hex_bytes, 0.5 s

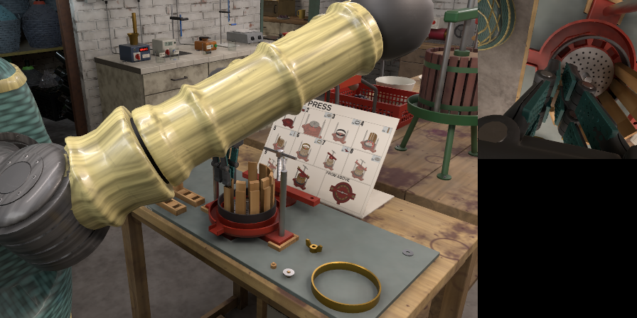R -36 478 1019, 0 100 0, 71 0 71, 6. Base. Camera 652, 0 39 92, 100 0 0

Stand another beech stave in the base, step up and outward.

7FB8058257F57F8800FFB800800800
